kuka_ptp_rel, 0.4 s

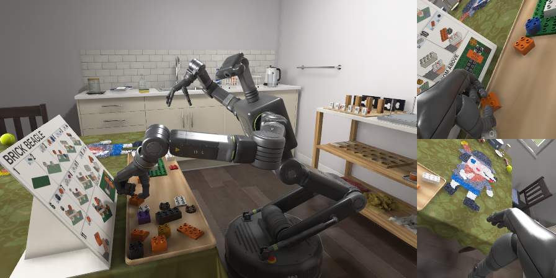R joints 146 62 -79 120 -87 99 -121, 474 -243 206, 0 0 -100, 100 0 0, 96, tips 15 -12 123, 21 106 124, 4 106 125, -13 107 122, -28 104 102. L joints 117 69 -86 71 107 -67 -32, 635 459 22, 0 0 -100, -85 53 0, 8, tips 18 -30 107, 18 -61 109, 7 -44 72, -10 -40 64, -21 -39 57. Torso joints 67. Base. Camera 507 1195 403, -13 -96 -27, -99 14 -2

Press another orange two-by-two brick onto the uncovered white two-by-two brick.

L: PTP_REL {A1 4.75, A2 -0.03, A3 1.18, A4 6.59, A5 -5.64, A6 -2.83, A7 13.22}
L: GRIP(0.0)
L: SET_thumb({thumb_x 0.1, thumb_y 1.7, thumb_z 0.9})
L: SET_index({index_x 0.0, index_y -1.1, index_z 0.9})
L: SET_middle({middle_x 0.1, middle_y -0.1, middle_z -4.0})
L: SET_ring({ring_x 0.1, ring_y 0.1, ring_z -3.5})
L: SET_little({little_x -0.3, little_y -0.1, little_z -2.1})
